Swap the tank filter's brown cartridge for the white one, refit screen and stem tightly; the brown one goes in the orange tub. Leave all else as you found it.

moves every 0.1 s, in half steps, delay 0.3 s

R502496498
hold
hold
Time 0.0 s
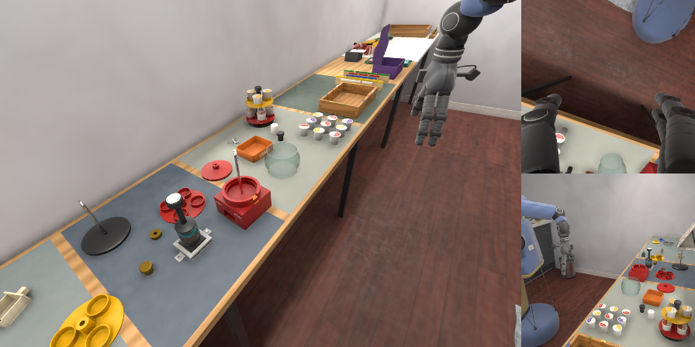C539 R618588409500600499470499405152t500408677i515590678m485590678e727478406

R500498496
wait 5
R504496496t500501500i500499500m500499500
R510488488502500500500t500509500i500491500m500491500
R519478481t500512500i500488500m500488500
R529466469t500511499i500489499m500489499
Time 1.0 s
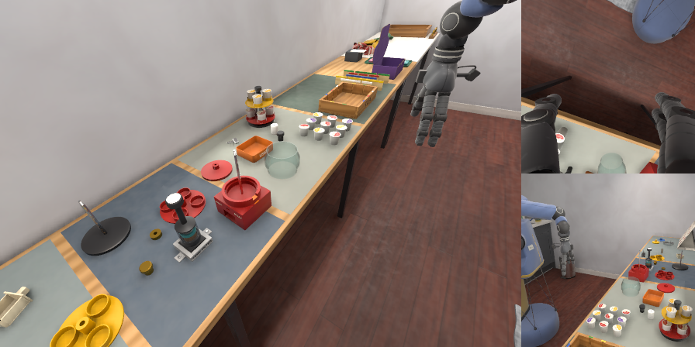C539 R618588409500600499470499405152t500408677i515590678m485590678e727478406

R538460460t500508499i500490499m500490499
R540462456t500507500i500489500m500489500
R540470460t500506500i500488500m500488500
R529490471t500506500i500488500m500488500
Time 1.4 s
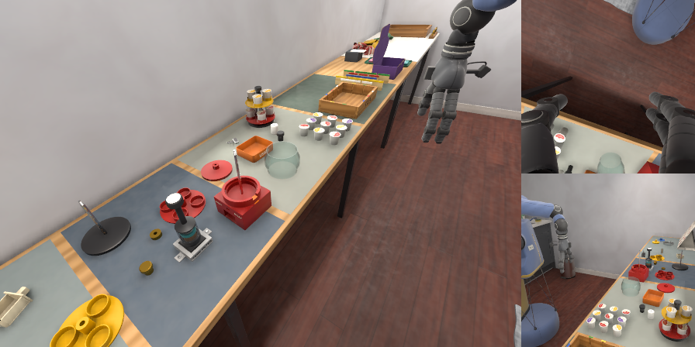C539 R622585405499600500470500405135t500420677i515578678m485578678e731476404

R517508481t500507500i500488500m500488500
R506508490t500508500i500488500m500488500
Rt500508500i500488500m500488500
Rt500509500i500488498m500488498
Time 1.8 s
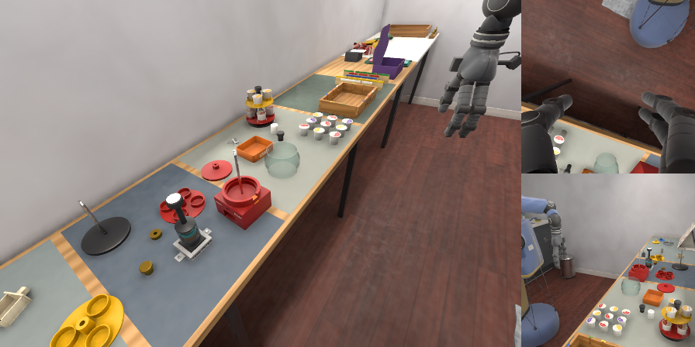C539 R630579397499600500470500405113t500428677i515564678m485564678e740475402

Rt500509500i500488493m500488493
Rt500510500i500488487m500488487
Rt500510500i500488485m500488485
Rt500510498i500496493m500496493
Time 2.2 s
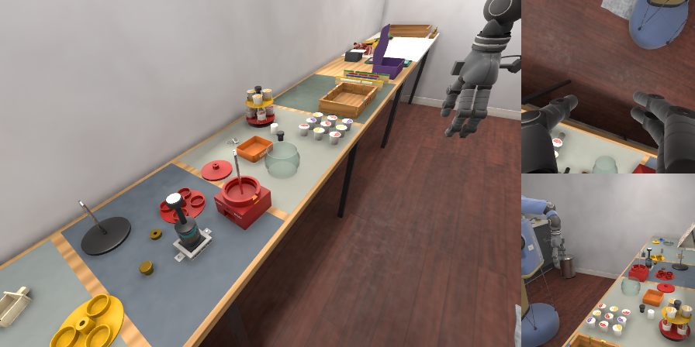C539 R631581397500600500470500405089t500438677i515550678m485550678e740476403

R502496494t500512490i500497494m500497494
Rt500512485i500499497m500499497
Rt500511488i500501500m500501500
Rt500508499i500496498m500496498
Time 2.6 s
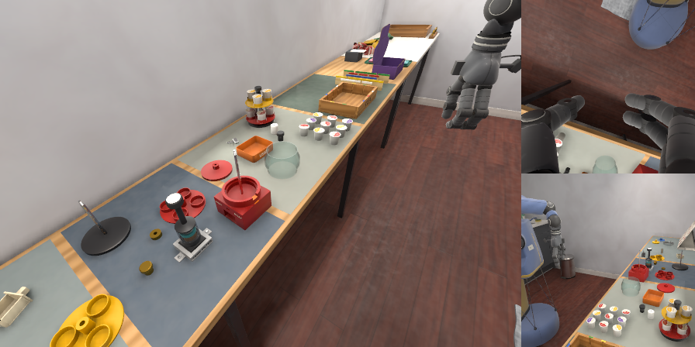C539 R631581397500600500470500405062t500450676i515535663m485535663e740476403

Rt500496504i500500499m500500499
Rt500499499
Rt500502495i500499500m500499500 B504498503
Rt500507496i500495499m500495499 B512496507
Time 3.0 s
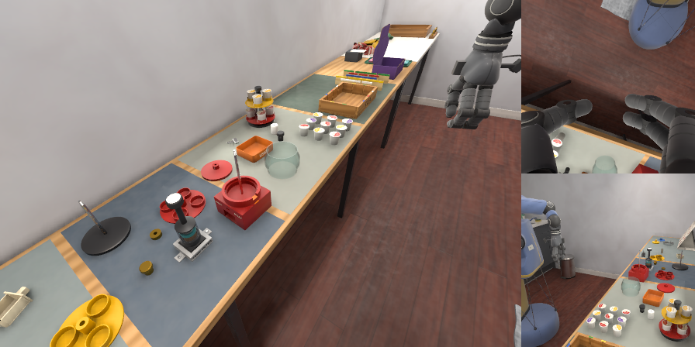C539 R631581396500600500470500405047t500465663i515534661m485534661e740476403

Rt500501496i500500501m500500501 B520494512
B526491516
Ri500503501m500503501 B533489521
B540487525
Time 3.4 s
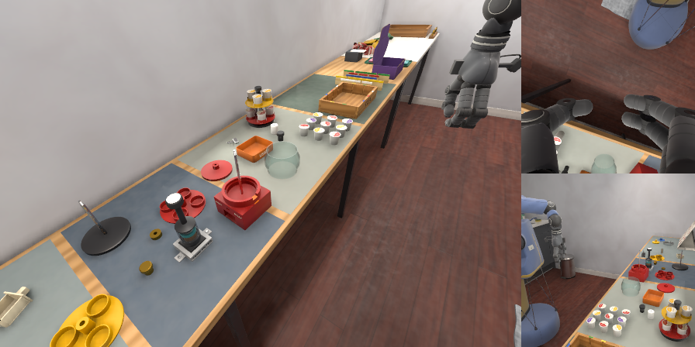C539 R628580396499600500471500404043t500466661i515532660m485532660e736476405

B546485528
B551483532
B556482535
B559481537
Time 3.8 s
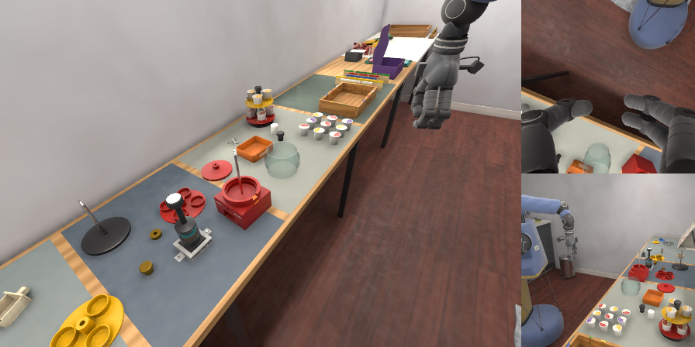C539 R606581399500600500477500403046t500465659i515533660m485533660e714476413

B562481538
B563480539
B564480540
B564480540
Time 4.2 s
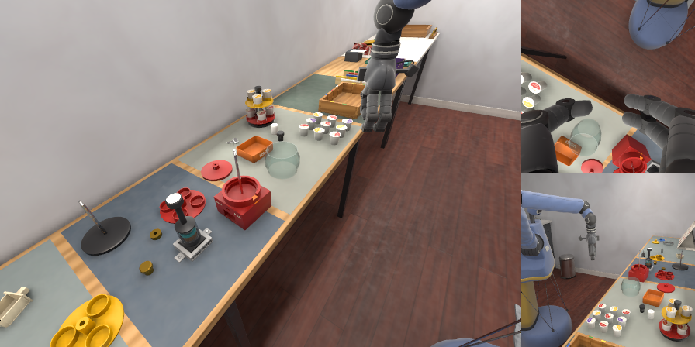C539 R570581400500600500487500401046t500465659i515533660m485533660e675476426

R502496498 B563480539
B560481537
B557482535
B553483533
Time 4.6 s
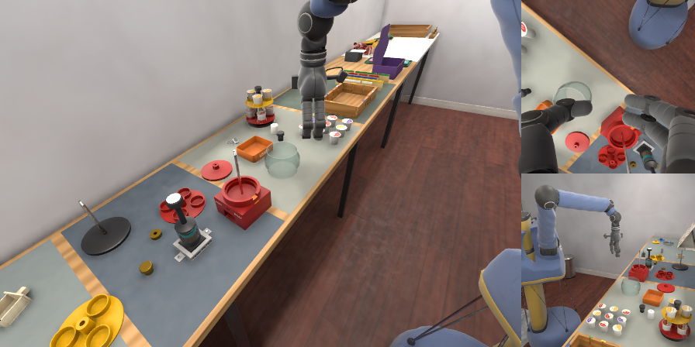C539 R527581397500600500499500400046t500465659i515533660m485533660e630475435

B548484530
B543486527
B537488523
B530491518
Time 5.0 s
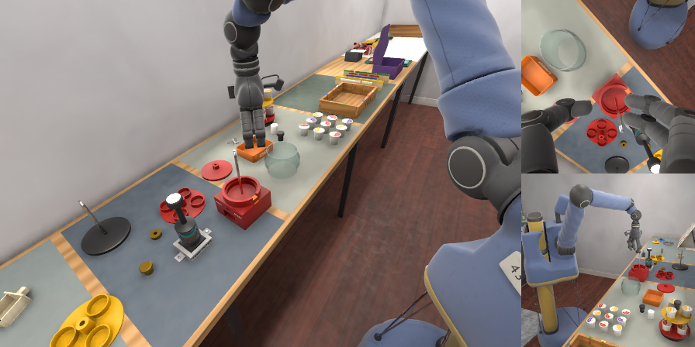C539 R490581389500600500510500400046t500465659i515533660m485533660e588475438

B522493514
B514495509
B507497505
hold
